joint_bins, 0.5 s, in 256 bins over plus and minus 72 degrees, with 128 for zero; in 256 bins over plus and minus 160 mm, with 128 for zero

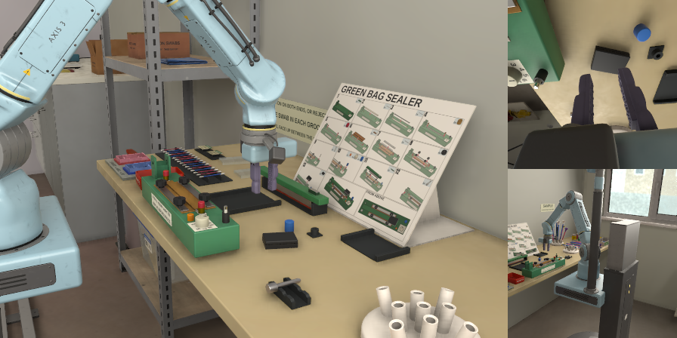R joints 34 34 21 109 -30 47 -110, 516 -150 111, -1 0 -100, 100 9 0, 27. Torso joints 457. Base. Camera 79 -977 417, 44 85 -28, 89 -46 0

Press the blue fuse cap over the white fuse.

118 146 123 110 125 127 139 94 128 128 128 128
